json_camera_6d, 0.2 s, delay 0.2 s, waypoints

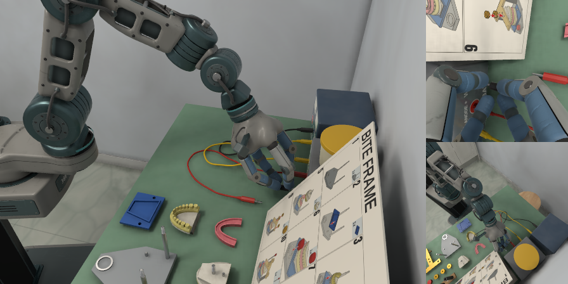R 141 77 776, 48 82 32, -39 -13 91, 23, tips 0 -29 158, 13 0 159, 0 13 159, -18 0 157. Base. Camera 607, -2 -78 -62
{"arm": {"position": [0.141, 0.077, 0.776], "rotation": [-0.787, 0.560, -0.260, -0.393, -0.129, 0.911], "gripper": 0.023, "thumb": [0.000, -0.029, 0.158], "index": [0.013, 0.000, 0.159], "middle": [0.000, 0.013, 0.159], "ring": [-0.018, 0.000, 0.157]}, "base": [0.000, 0.000, 0.000]}

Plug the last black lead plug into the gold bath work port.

{"arm": {"position": [0.150, 0.080, 0.775], "rotation": [-0.798, 0.550, -0.245, -0.379, -0.142, 0.914], "gripper": 0.008, "thumb": [0.000, -0.029, 0.158], "index": [0.005, 0.000, 0.155], "middle": [0.000, 0.007, 0.156], "ring": [-0.018, 0.000, 0.157]}, "base": [0.000, 0.000, 0.000]}
